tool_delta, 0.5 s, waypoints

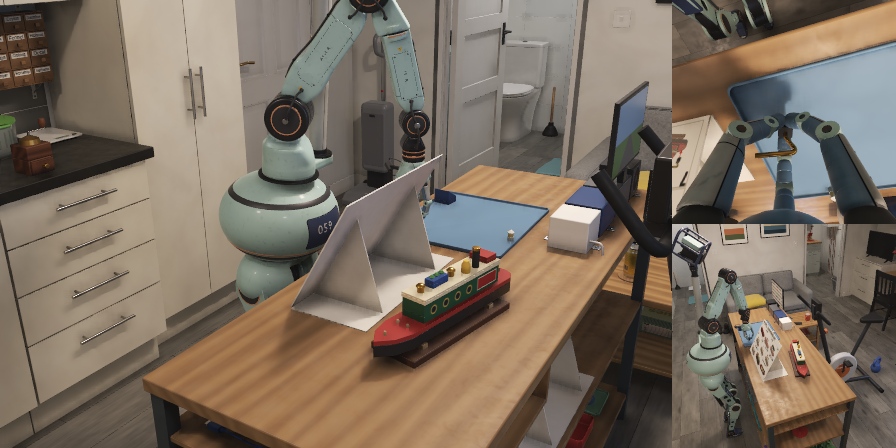R 195 666 1771, 0 100 0, 98 0 22, 13, tips 0 -7 147, 7 5 147, -23 14 149. Base. Camera 719, -1 37 93, 100 2 0

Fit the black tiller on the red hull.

R384588422470486498487t500502499i497499498m504497499
